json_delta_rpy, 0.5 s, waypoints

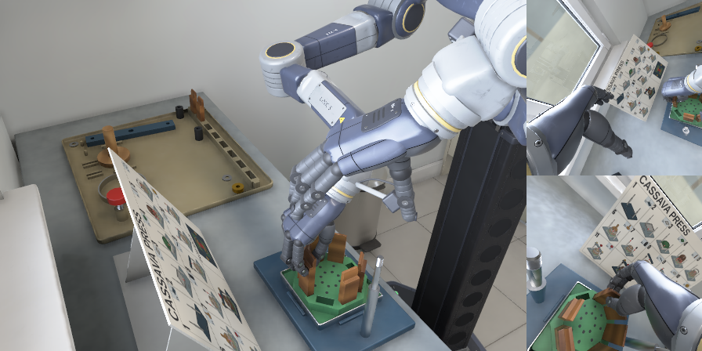R 425 203 117, 0 -1 -100, 97 23 0, 9, tips 15 35 124, 24 59 125, 7 58 126, -10 42 56, -22 42 51. L 446 373 392, 0 0 -100, -88 48 0, 96, tips 15 12 123, 21 -106 124, 4 -106 125, -13 -107 122, -28 -104 102. Base. Camera 651 735 725, -22 -78 -59, -96 27 -1

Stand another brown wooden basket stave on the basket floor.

{"right": {"position": {"x": -0.6, "y": 0.6, "z": -16.8}, "grip": 0.00, "thumb": {"thumb_x": 1.5, "thumb_y": 15.4, "thumb_z": -5.5}, "index": {"index_x": -1.3, "index_y": -6.6, "index_z": -2.7}, "middle": {"middle_x": -1.1, "middle_y": -8.4, "middle_z": -3.9}, "ring": {"ring_x": -0.5, "ring_y": -0.5, "ring_z": 0.6}, "little": {"little_x": 0.5, "little_y": -0.4, "little_z": 0.2}}, "left": {"position": {"x": 0.1, "y": 0.0, "z": 0.0}}, "base": {"forward": 0.1, "left": -0.1, "turn_left": 0.0}}
